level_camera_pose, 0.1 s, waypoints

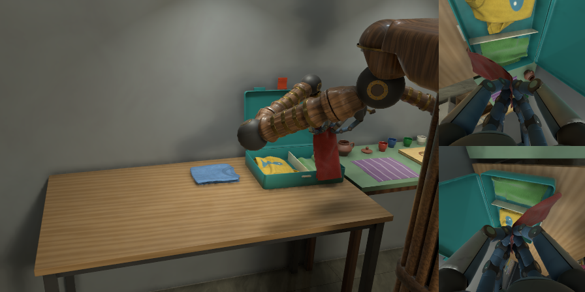R 541 618 1833, -47 83 29, -45 5 -89, 6, tips 0 -11 180, 13 3 180, 1 14 180, -11 -1 179. L 460 617 1814, 29 83 48, -81 -6 58, 5, tips 0 12 179, 13 -3 180, 1 -13 180, -13 1 179. Base. Camera 872, 1 37 93, 100 -3 0
R635654708453583529455505411006t500500500i500500500m500500500r500500500 L615654704529583548419494558005t500500500i500500500m500500500r500500500 B500500500

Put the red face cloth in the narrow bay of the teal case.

R633658718454585525455501411000t500506496i494497498m499494497r506502497 L613658713528582550419493558000t500494497i494502497m499506497r506498497
